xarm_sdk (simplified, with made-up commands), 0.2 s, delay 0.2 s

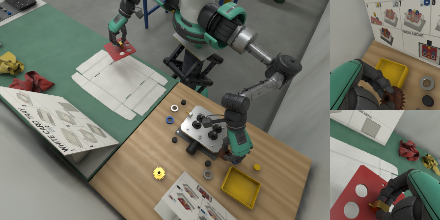R 444 -124 168, 1 0 -100, 100 -8 1, 9, tips 14 37 124, 24 60 125, 6 61 125, -10 43 56, -22 42 51. L 419 609 145, -1 -1 -100, -26 -97 1, 11, tips 14 -33 124, 24 -58 125, 6 -59 125, -10 -43 56, -22 -41 51. Base. Camera 719 588 766, -32 -37 -87, -79 61 3
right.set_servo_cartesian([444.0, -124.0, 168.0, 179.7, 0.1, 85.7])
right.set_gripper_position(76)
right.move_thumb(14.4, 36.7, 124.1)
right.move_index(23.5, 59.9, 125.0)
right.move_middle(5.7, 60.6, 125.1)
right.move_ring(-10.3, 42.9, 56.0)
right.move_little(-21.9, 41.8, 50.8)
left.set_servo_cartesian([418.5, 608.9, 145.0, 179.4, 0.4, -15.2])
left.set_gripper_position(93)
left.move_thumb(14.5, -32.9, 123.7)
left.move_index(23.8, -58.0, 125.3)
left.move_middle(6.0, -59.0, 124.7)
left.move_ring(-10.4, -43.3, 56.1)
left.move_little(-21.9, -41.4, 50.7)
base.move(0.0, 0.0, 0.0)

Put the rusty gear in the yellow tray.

right.set_servo_cartesian([443.8, -124.2, 168.9, 179.6, 0.1, 85.7])
right.set_gripper_position(0)
right.move_thumb(17.0, 55.4, 116.6)
right.move_index(21.7, 48.6, 120.4)
right.move_middle(5.5, 50.7, 120.7)
right.move_ring(-10.6, 42.4, 55.8)
right.move_little(-21.5, 41.7, 50.7)
left.set_servo_cartesian([416.6, 694.0, 117.3, 179.9, 0.8, 3.7])
left.set_gripper_position(0)
left.move_thumb(15.8, -47.2, 119.2)
left.move_index(22.4, -51.1, 122.8)
left.move_middle(5.7, -51.1, 120.8)
left.move_ring(-10.2, -43.2, 56.0)
left.move_little(-21.4, -41.3, 51.0)
base.move(0.0, 0.1, 0.0)
